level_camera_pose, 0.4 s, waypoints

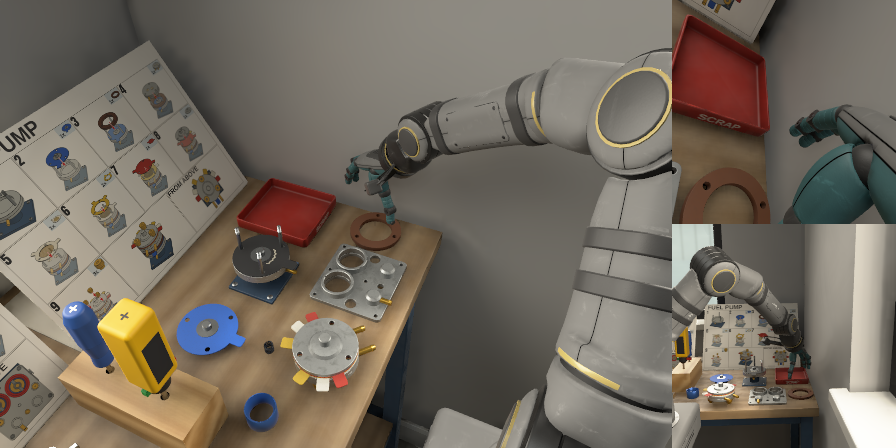R 38 559 640, -1 100 1, -51 -2 86, 81, tips 13 -19 99, 18 97 100, 4 98 101. Base. Camera 638, -2 69 72, 100 3 0
R509640410499600501449498586081t500500500i500500500m500500500 B500500500

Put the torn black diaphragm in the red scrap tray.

R495630402499600501422499562081t500499500m500501500
